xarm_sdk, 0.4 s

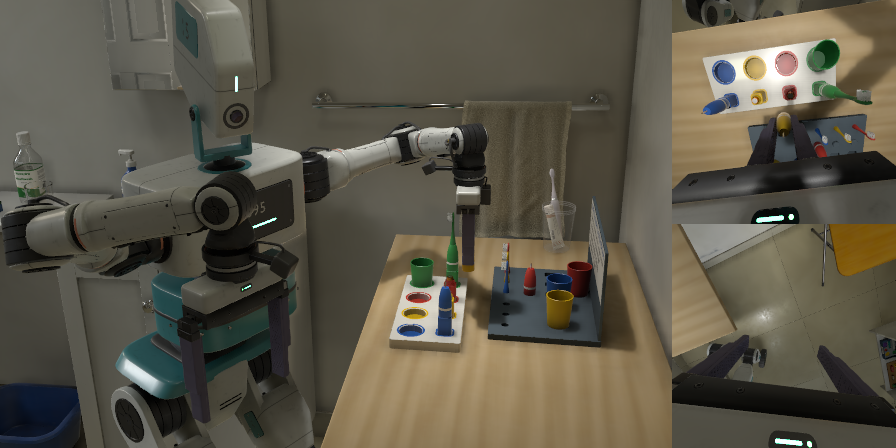R 497 -353 250, 0 0 -100, 0 -100 0, 128. L 342 423 137, 1 1 -100, -52 85 1, 26. Base. Camera 1215 -937 816, -64 69 -35, 74 67 -4
right.set_servo_cartesian([497.4, -352.7, 250.1, 180.0, 0.0, 0.0])
right.set_gripper_position(850)
left.set_servo_cartesian([342.3, 423.3, 136.8, 179.7, 0.7, -148.6])
left.set_gripper_position(171)
base.move(0.0, 0.0, 0.0)

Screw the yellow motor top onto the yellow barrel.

left.set_servo_cartesian([337.9, 357.9, 121.0, 180.0, 0.0, -140.0])
left.set_gripper_position(131)
